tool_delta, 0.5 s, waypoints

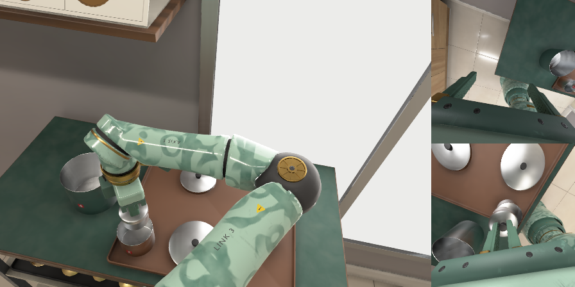R -147 572 348, 0 100 1, 44 1 -90, 16. L -568 406 447, 0 100 0, 99 0 -11, 110. Base. Camera 712, 4 72 69, 100 -6 0

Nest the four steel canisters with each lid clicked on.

R491513503499499500484 L500500500500500500500 B500500500
